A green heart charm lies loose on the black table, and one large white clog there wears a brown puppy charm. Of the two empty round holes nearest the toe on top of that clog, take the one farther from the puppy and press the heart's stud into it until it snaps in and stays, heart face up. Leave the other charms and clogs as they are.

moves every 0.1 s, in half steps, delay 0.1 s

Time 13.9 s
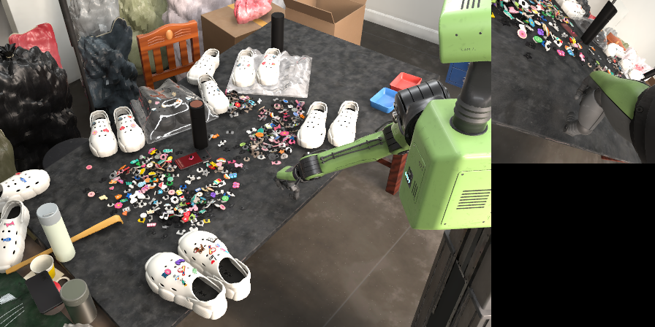C542 R531822564506600505432500574018t517524606i517570608m506543574r490540566e610738536

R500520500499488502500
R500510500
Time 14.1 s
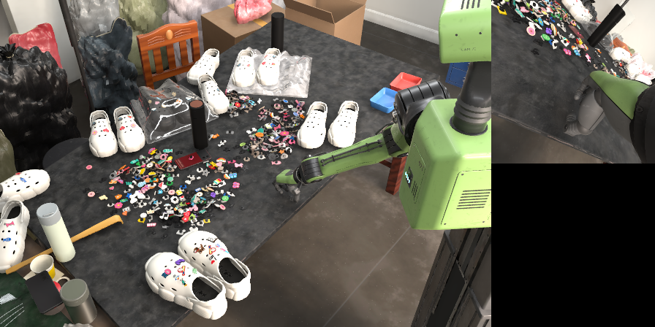C542 R531824563505600505429500570018t517524606i517570608m506543574r490540566e610738535

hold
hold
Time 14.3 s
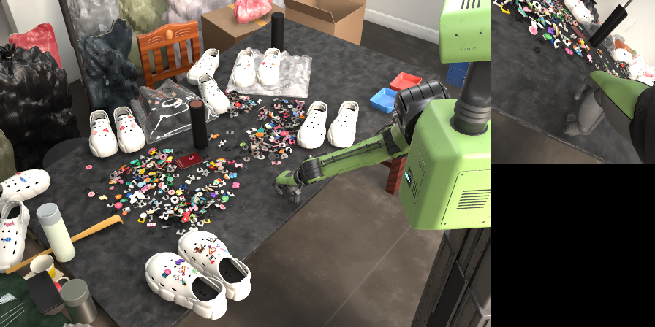C542 R531825563505600505429500570018t517524606i517570608m506543574r490540566e609739535

hold
R502494501
R502482501e500482500
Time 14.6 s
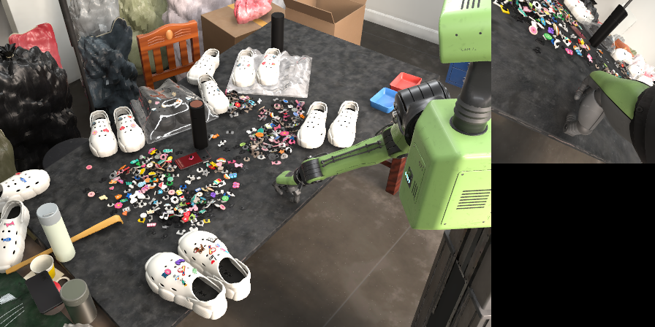C542 R531824563505600505429500570018t517524606i517570608m506543574r490540566e610738535

R500464500e498464499
R498452499e498454499
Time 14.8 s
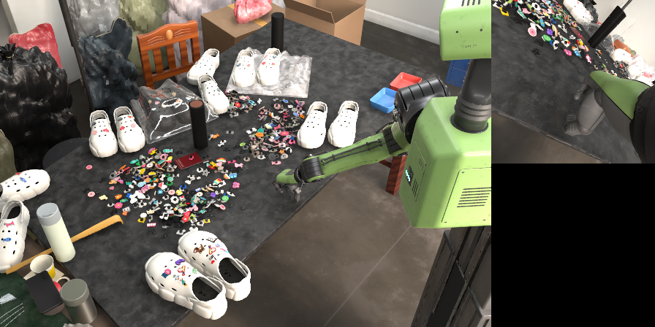C542 R531820563505600505429500570018t517524606i517570608m506543574r490540566e610734535

R500450500e500454503
R500452500e500454503
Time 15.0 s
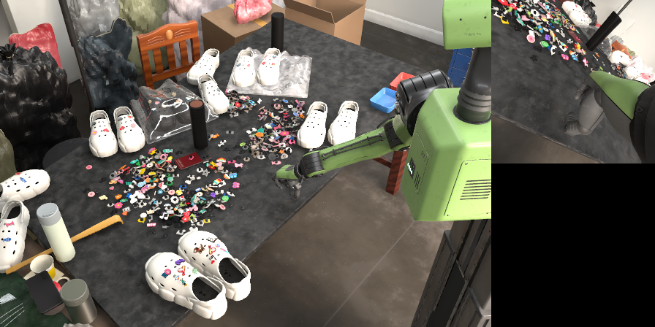C542 R531815563505600505429500570018t517524606i517570608m506543574r490540566e610729535

R499460502e497458498
R500476500e497476498
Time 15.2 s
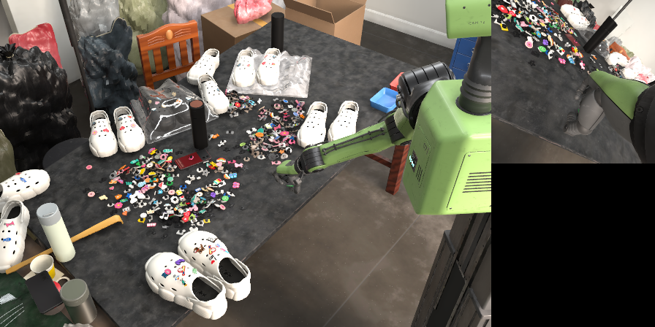C542 R531810563505600505429500570018t517524606i517570608m506543574r490540566e610724535

R500492500
hold
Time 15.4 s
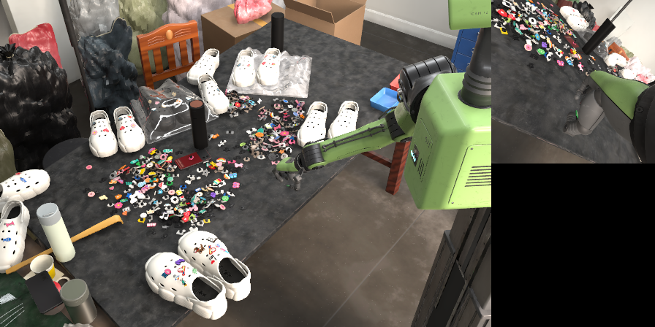C542 R531809563505600505429500570018t517524606i517570608m506543574r490540566e609723535

hold
hold
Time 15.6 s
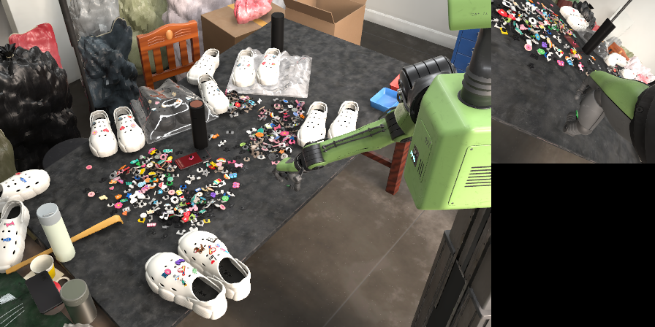C542 R531810563505600505429500570018t517524606i517570608m506543574r490540566e609723535

R504498505500504500500
R508498516500510500500
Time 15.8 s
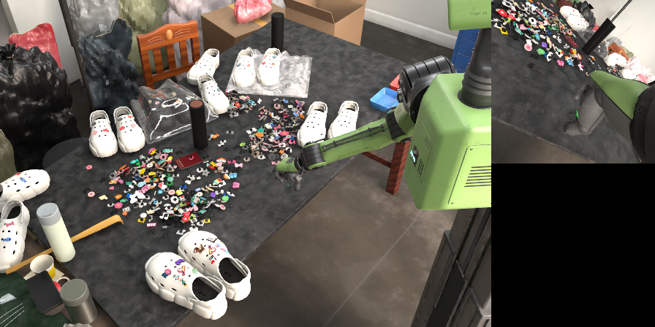C542 R531809564505600505429500571018t517524606i517570608m506543574r490540566e609723535

R513502530499518502500
R517510540496526505500
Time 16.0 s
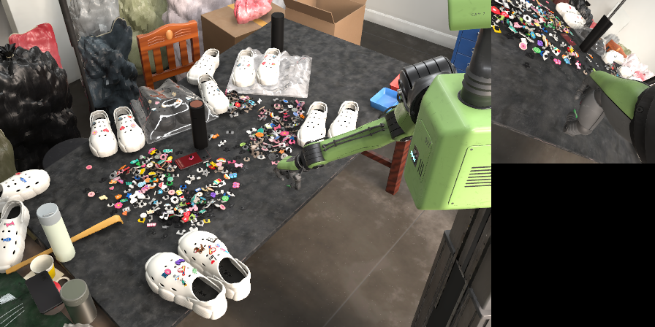C542 R532810567504600504434500575018t517524606i517570608m506543574r490540566e609723536

R521520548495530506500
R523528550495530506500
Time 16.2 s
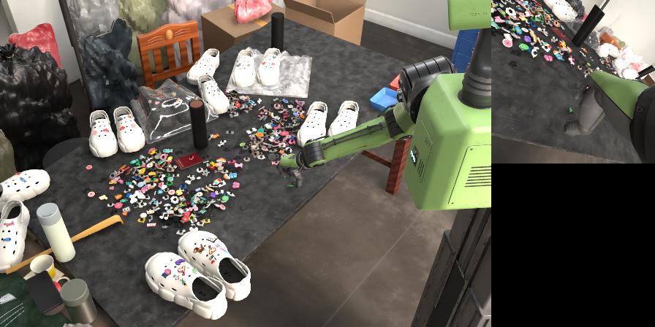C542 R535812572502600502443500582018t517524606i517570608m506543574r490540566e608723537

R519528542496520505500
R514522528498510503500
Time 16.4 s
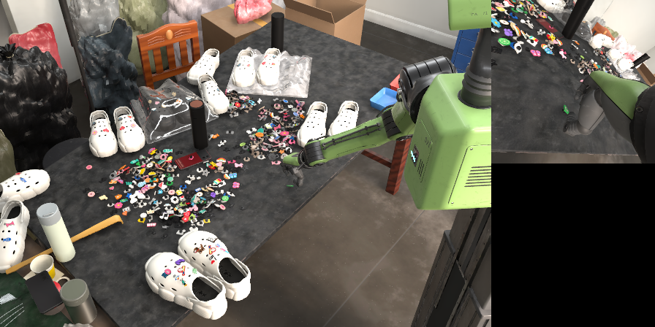C542 R537815576501600500450500587018t517524606i517570608m506543574r490540566e606723536

R506512515
hold
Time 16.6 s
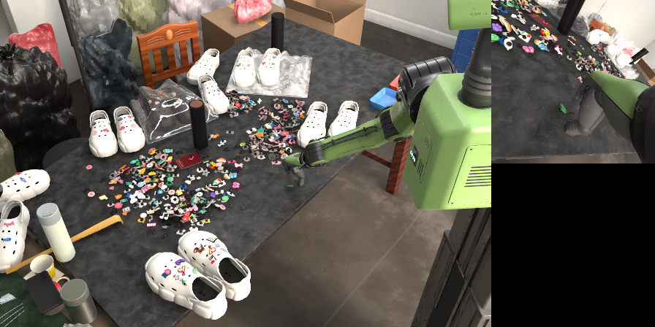C542 R538817578500600500451500587018t517524606i517570608m506543574r490540566e605724536

hold
hold
hold
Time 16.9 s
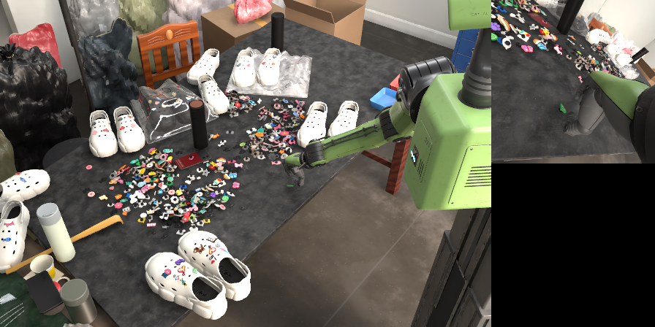C542 R537817578500600500451500587018t517524606i517570608m506543574r490540566e605724536

R502498494500494500500
R502500487500488500500
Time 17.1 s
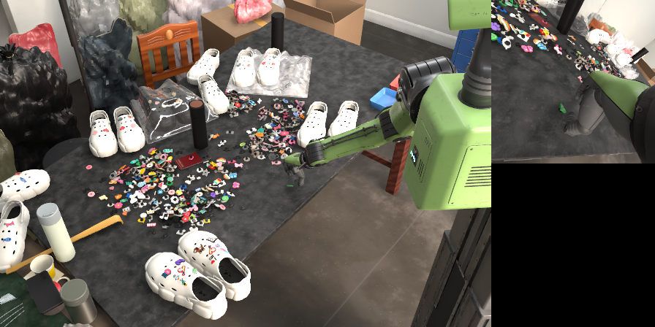C542 R538817578500600500450500587018t517524606i517570608m506543574r490540566e605723536

R506506479500482500500
R506514472500476500500
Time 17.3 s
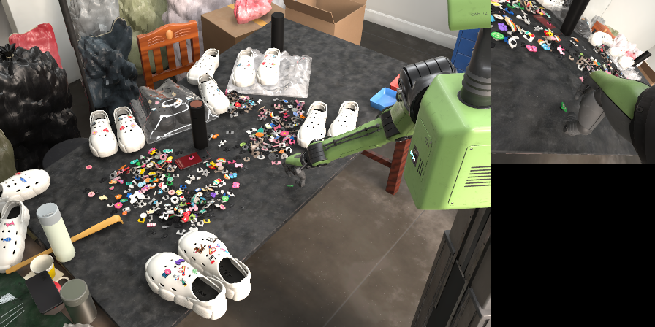C542 R538817576500600500444500583018t517524606i517570608m506543574r490540566e607723536

R506520479500478500500
R503522490500486500500
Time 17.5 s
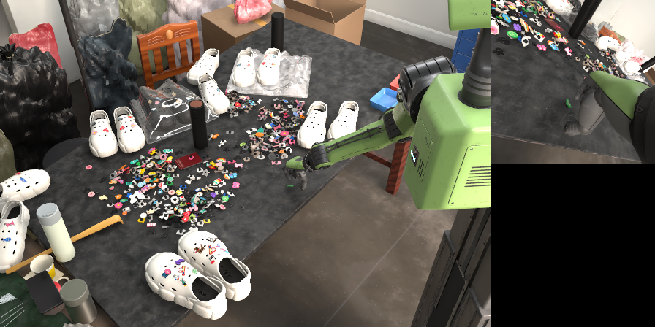C542 R539819573500600500437500578018t517524606i517570608m506543574r490540566e608724535

R500518493500492500500
R501512496500496500500
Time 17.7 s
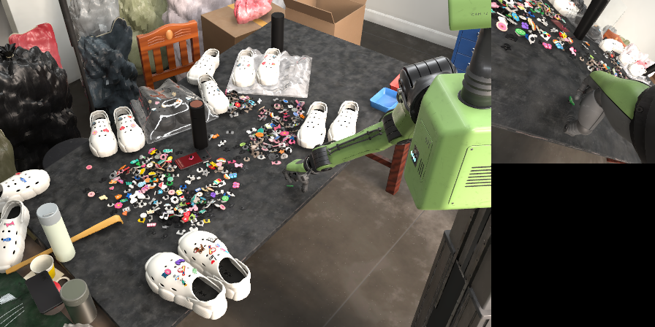C542 R539822573500600500435500576018t517524606i517570608m506543574r490540566e607725533

R501506496500496500500
R499502494500496500500
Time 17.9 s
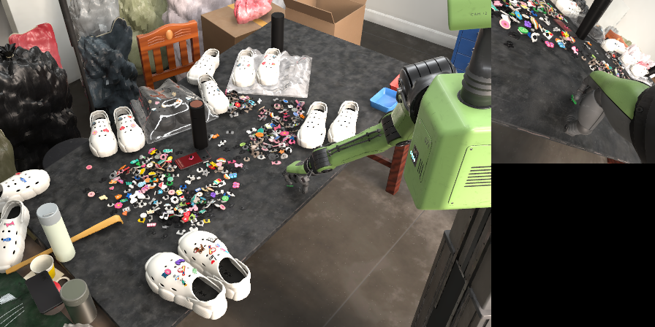C542 R539822572500600500434500575018t517524606i517570608m506543574r490540566e606725533

R499502494
R501504496500498500500
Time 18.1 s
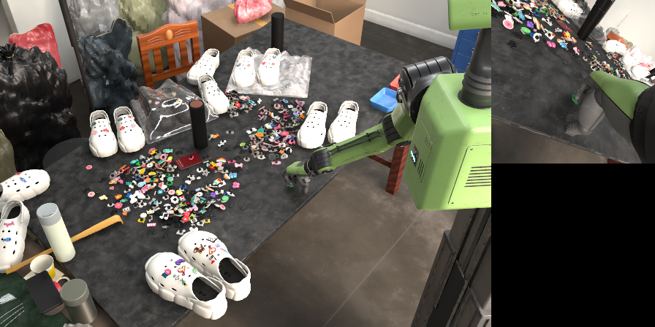C542 R539823572500600500433500574018t517524606i517570608m506543574r490540566e606726533

R500504497500496500500
R500504497
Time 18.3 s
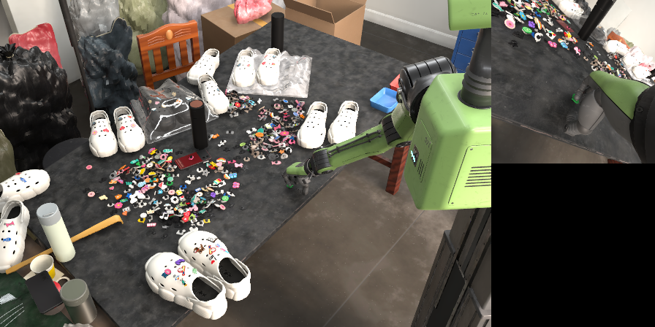C542 R539823572500600500432500573018t517524606i517570608m506543574r490540566e606726533

hold
hold
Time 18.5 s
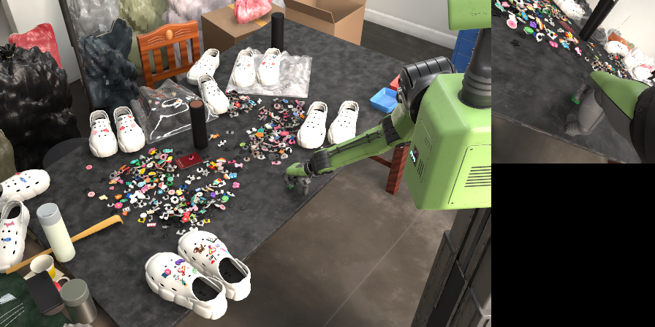C542 R539823571500600500432500573018t517524606i517570608m506543574r490540566e606726532

R500494500
R500490500500502500500
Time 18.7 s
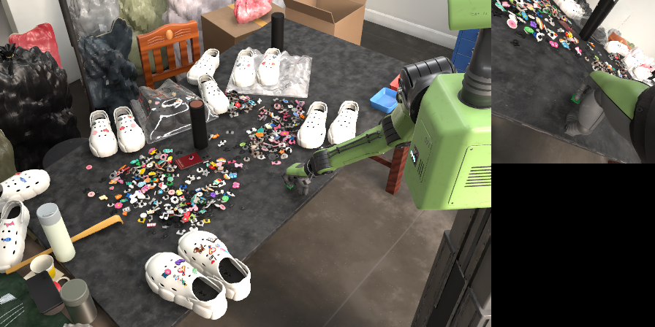C542 R539823571500600500432500573018t517524606i517570608m506543574r490540566e606726533

R495484504500508500500
R491478506500512500500
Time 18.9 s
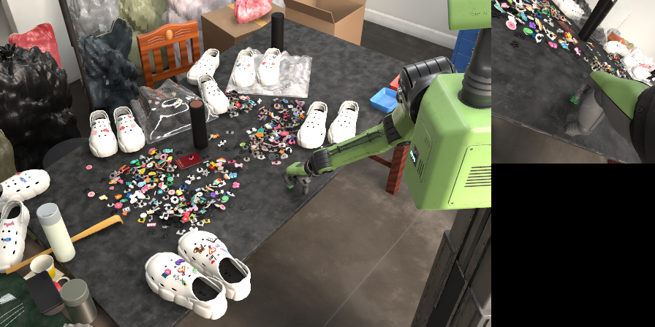C542 R538821572500600500434500575018t517524606i517570608m506543574r490540566e607725533

R490480507500510500500
R492488507500508500500
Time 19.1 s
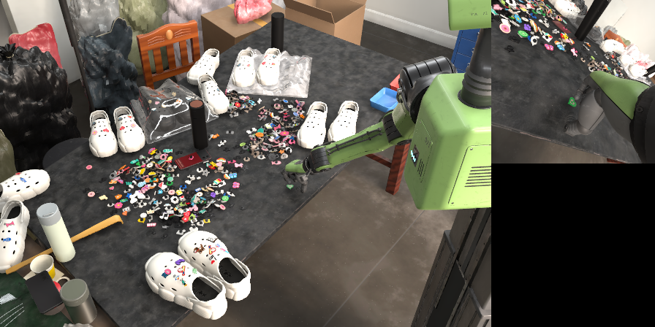C542 R537819572500600500437500578018t517524606i517570608m506543574r490540566e607724534

R495494504
R497498500500502500500
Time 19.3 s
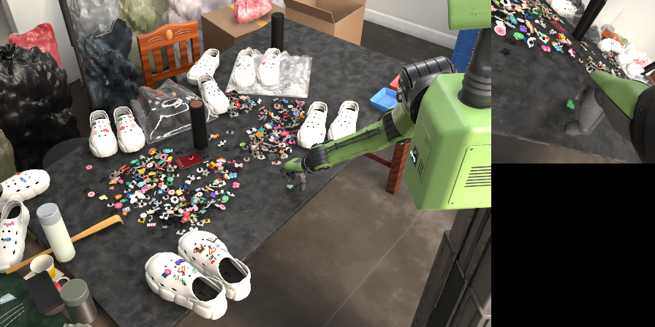C542 R537819573500600500438500579018t517524606i517570608m506543574r490540566e607724534

hold
hold
R493502510501502498500
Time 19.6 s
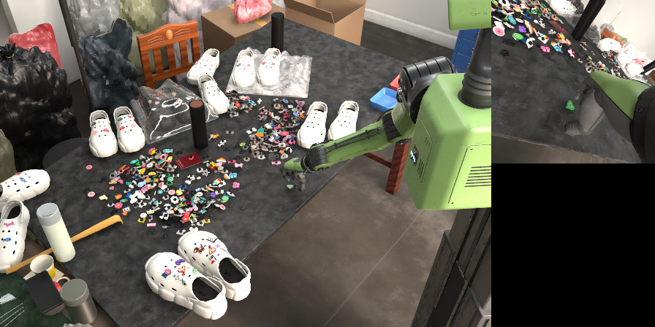C542 R537819573500600500439500579018t517524606i517570608m506543574r490540566e607724534

R487508518502504497500
R486520515502500497500
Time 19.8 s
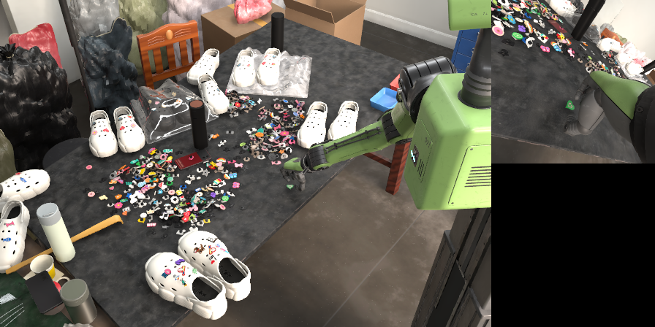C542 R536819574501600501439500580018t517524606i517570608m506543574r490540566e604725534

R490528510502494497500
R495524506502492497500
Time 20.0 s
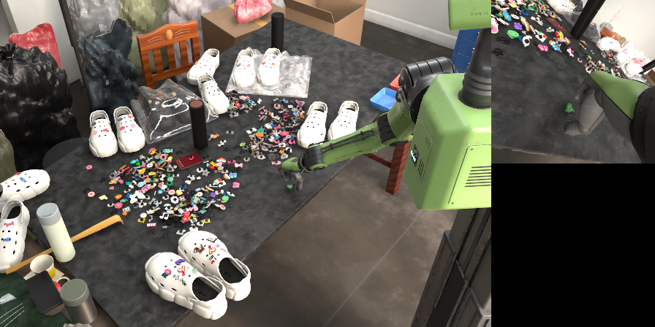C542 R535822576502600501439500579018t517524606i517570608m506543574r490540566e600727532

R498516503501494498500
R500508500
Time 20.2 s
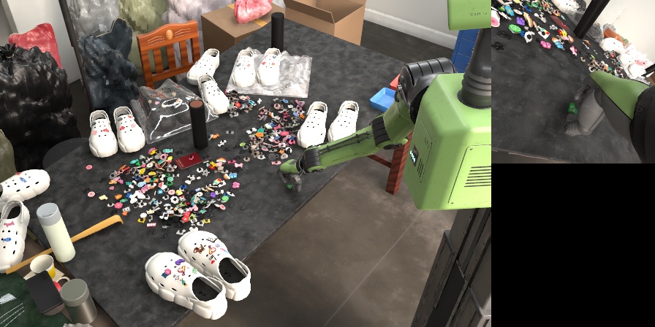C542 R534824576503600502437500577018t517524606i517570608m506543574r490540566e597727531

hold
hold
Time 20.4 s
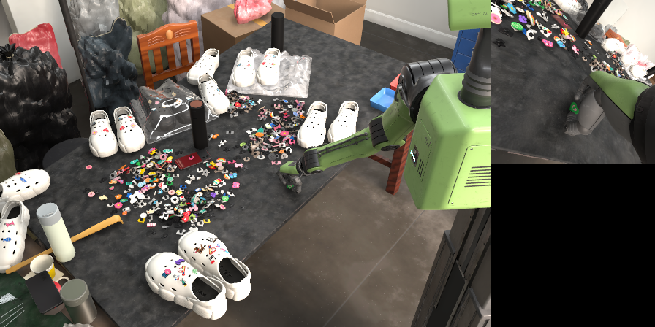C542 R534825576503600502436500577018t517524606i517570608m506543574r490540566e597727531

Rt500504500i500495499
Rt500505500
Ri500495500
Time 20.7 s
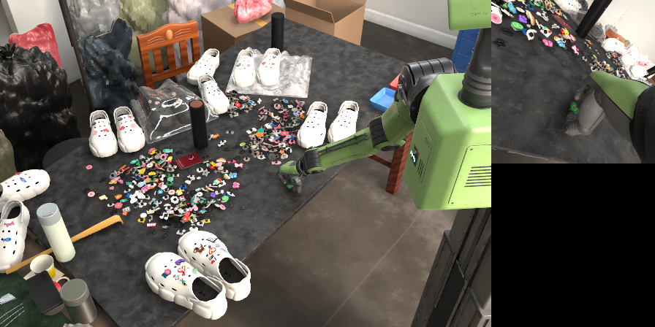C542 R534825576503600502436500577015t517525606i517568608m506543574r490540566e597727531

Ri500495500
Rt500501500i500495500
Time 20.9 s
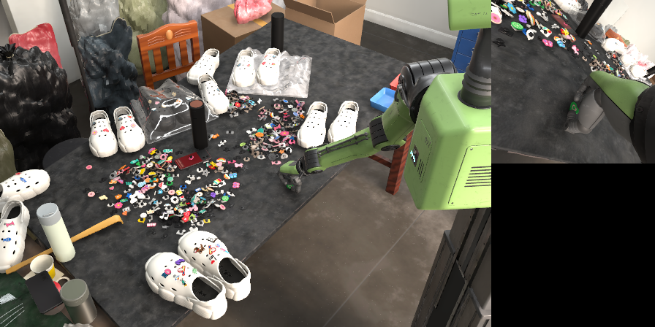C542 R534825576503600502436500577011t517528606i517565608m506543574r490540566e597727531

Rt501502500i501495500
Rt501503500i501495500
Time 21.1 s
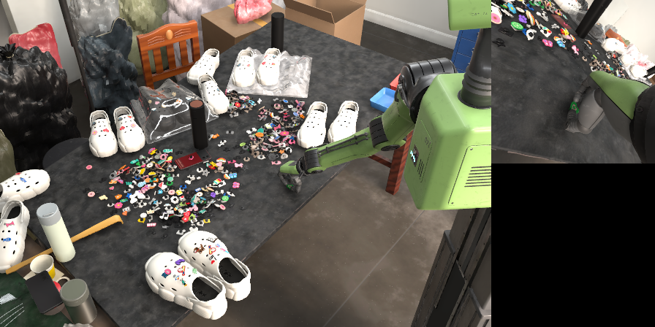C542 R534825576503600502436500577009t517529606i518563608m506543574r490540566e597727531

Rt500500499i500499499
R500498500t500501499i500498498m500500497r500500498
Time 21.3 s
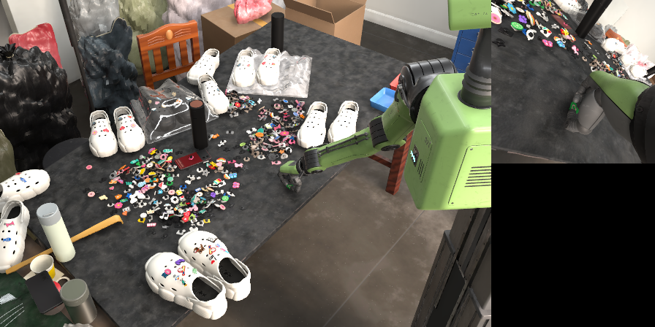C542 R534825576503600502436500577008t518529607i518562609m506543574r490540566e597727531

R498486499500504500500t500502499i500497498r500500497
R494468495500508500500t500503499m500500497
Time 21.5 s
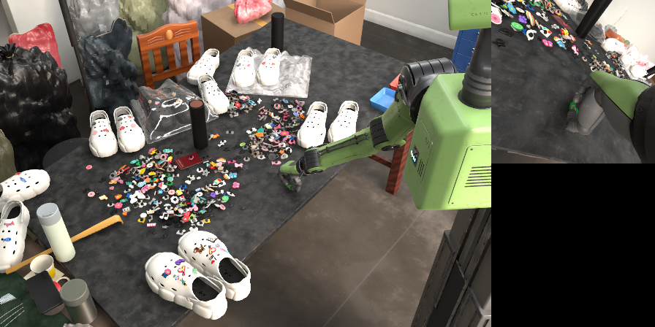C542 R534824576503600502437500577008t518529606i518561607m506543573r490540565e598727532

R480446480500510500500m500500497r500500497
R465430464500512500500t500502499r500501498
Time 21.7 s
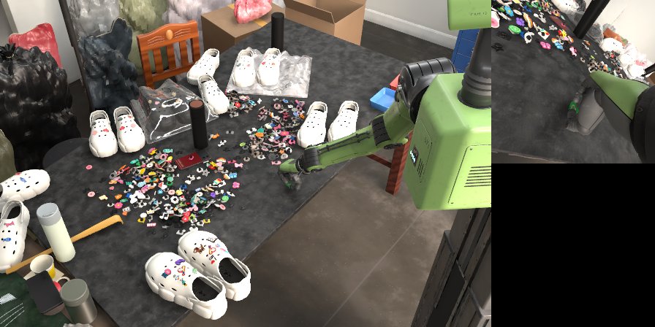C542 R533820575503600502439500579007t518530607i518562608m506543571r490540563e601726533

R448430449500512500500m500500498r500501498
R437442438497508498500
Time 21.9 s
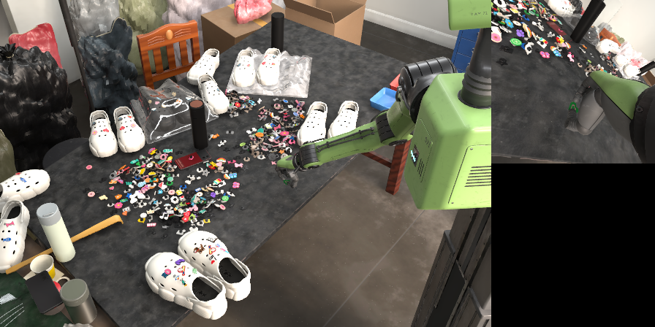C542 R529812571503600502443500582007t517530607i518562608m506543569r490541562e602725534

R427454431495502496500
R424462428495496496500
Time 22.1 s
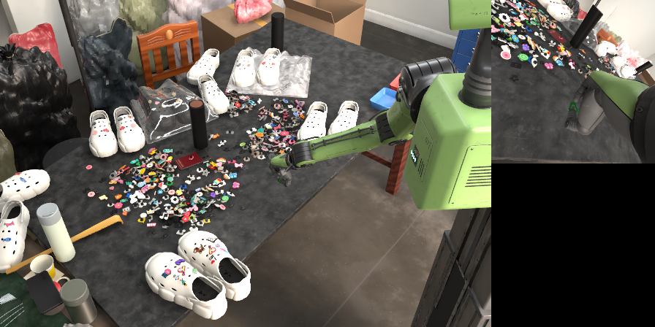C542 R521806564504600501445501584007t517530607i518562608m506543569r490541561e599727532

R424470428494492495500
R423474425492488494500
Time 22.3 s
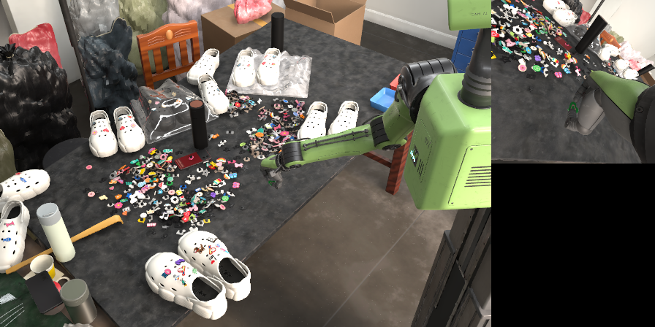C542 R513802556505600499443504582007t517530607i518562608m506543569r490541561e594729528

R422480424492484494500
R419484425492482494500
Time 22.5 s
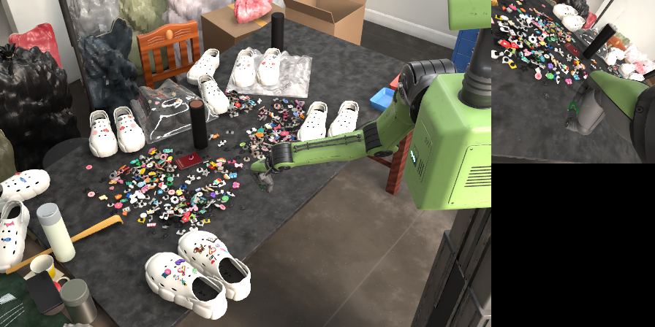C542 R505799548508600496440508579007t517530607i518562608m506543569r490541561e587731523

R419486425491480496500
R420488423491478496500
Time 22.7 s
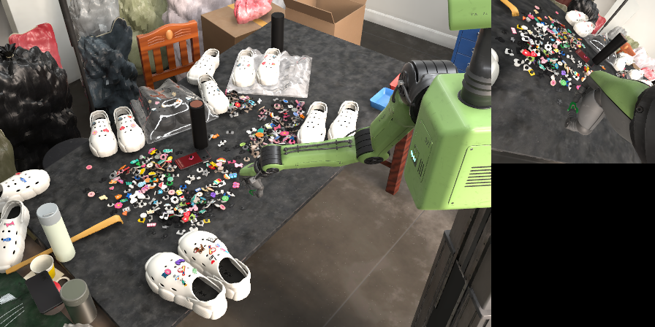C542 R496798540510599494434511575007t517530607i518562608m506543569r490541561e579732518

R422492424491476498500
R422494424493476500500
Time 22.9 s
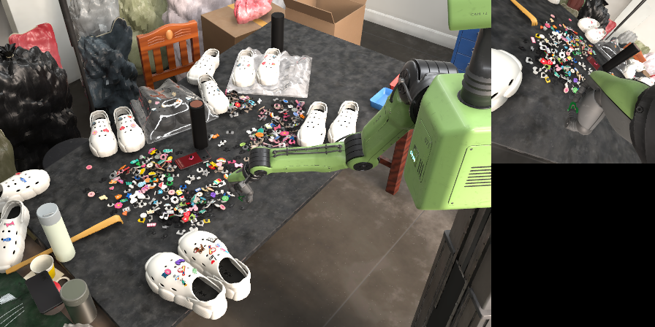C542 R488797532513599492429515568007t517530607i518562608m506543569r490541561e571732512

R422498424493474500500
R422500424494474501500
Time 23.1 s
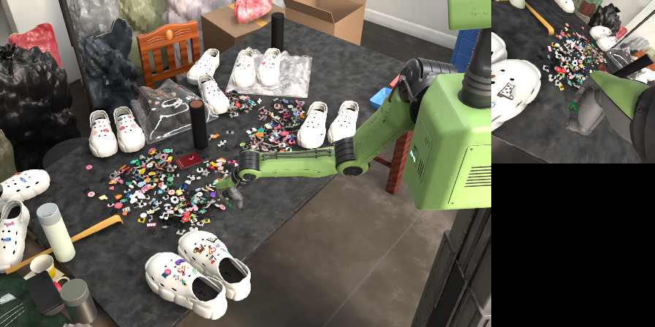C542 R480796524514599490423517561007t517530607i518562608m506543569r490541561e563730507

R423504425495474504500
R430508433496474505500
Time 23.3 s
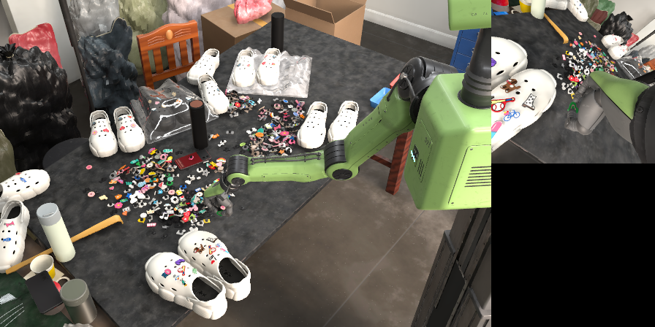C542 R471796516514598489417518552007t517530607i518562608m506543569r490541561e555728502

R450510450498480503500
R468508469499488502500
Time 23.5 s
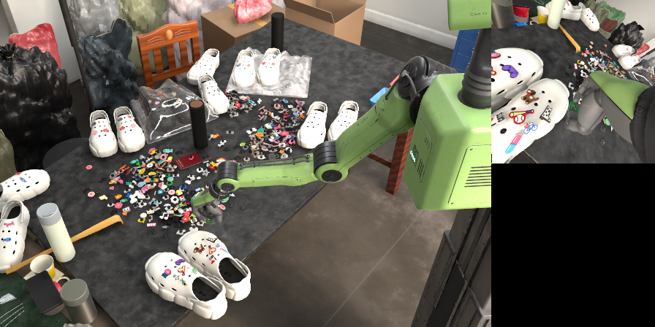C542 R464797509514598489412517544007t517530607i518562608m506543569r490541561e549724498

R485504486
R496502495
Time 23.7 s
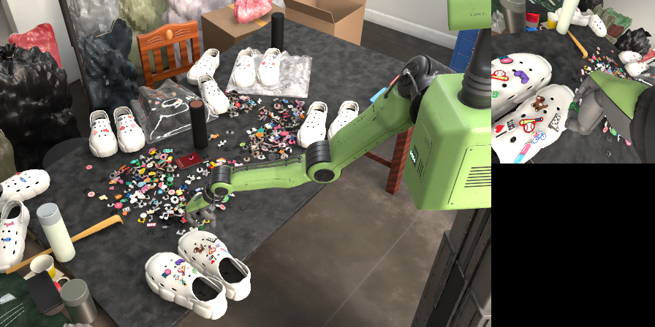C542 R461798506514598489410517541007t517530607i518562608m506543569r490541561e546723497

hold
hold
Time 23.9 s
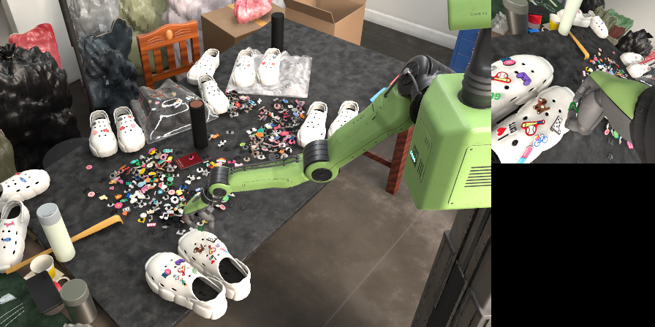C542 R461798506514598489410517541007t517530607i518562608m506543569r490541561e546723497

R500502497497504500500
R499504494494510498500
